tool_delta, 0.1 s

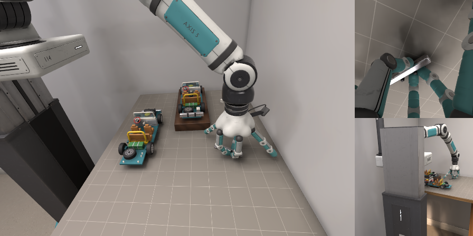R 133 389 380, 0 100 1, -59 1 -80, 12, tips 0 -15 146, 109 -35 133, 8 11 146, -8 11 146, -108 -35 133. Base. Camera 406, -6 55 84, 99 11 0

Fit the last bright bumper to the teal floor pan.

R500500496500500500488t500502499i496501503m499498499r501498499l502500501
